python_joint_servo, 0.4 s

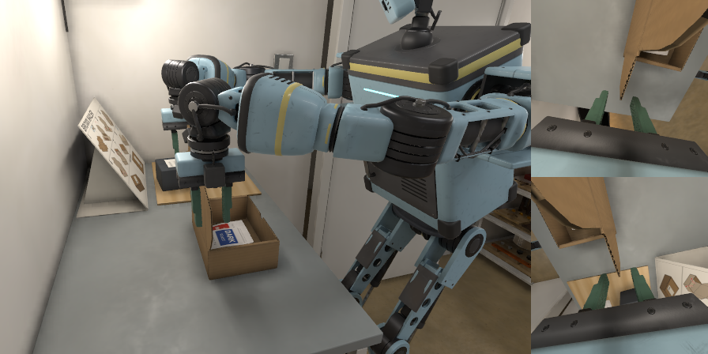R joints 106 34 -77 74 84 -100 -47, 592 -249 993, -4 -1 -100, 100 -8 -4, 40. L joints 110 14 -83 56 86 -96 -52, 622 118 992, -3 1 -100, -100 8 3, 40. Torso joints 446. Base. Camera 770 657 1301, -39 -84 -38, -91 40 5
right.servo_j([1.855, 0.594, -1.337, 1.283, 1.459, -1.749, -0.815])
right.gripper.move(0.040)
left.servo_j([1.925, 0.237, -1.442, 0.983, 1.494, -1.683, -0.906])
left.gripper.move(0.040)
torso.move(0.446)
base.move(0.000, 0.000, 0.000)

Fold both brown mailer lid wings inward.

right.servo_j([1.872, 0.548, -1.365, 1.263, 1.471, -1.728, -0.792])
left.servo_j([1.925, 0.189, -1.438, 0.964, 1.483, -1.682, -0.884])
